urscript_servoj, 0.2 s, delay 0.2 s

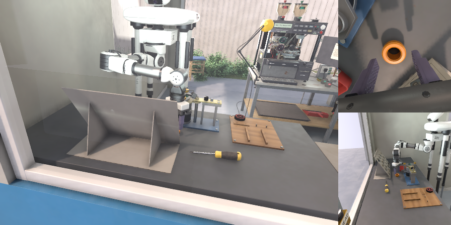R joints 26 97 -91 108 -84 86 121, 661 229 58, 0 0 -100, 62 78 0, 58. Torso joints 624. Base. Camera 1499 366 517, -89 -18 -43, -22 97 4
servoj([0.4495, 1.6981, -1.5936, 1.8910, -1.4595, 1.5059, 2.1098])
rq_move(122)
set_torso([0.624])
set_base([0.000, 0.000, 0.0000])

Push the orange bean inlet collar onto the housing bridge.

servoj([0.4483, 1.6531, -1.6342, 1.8973, -1.5150, 1.4813, 2.1170])
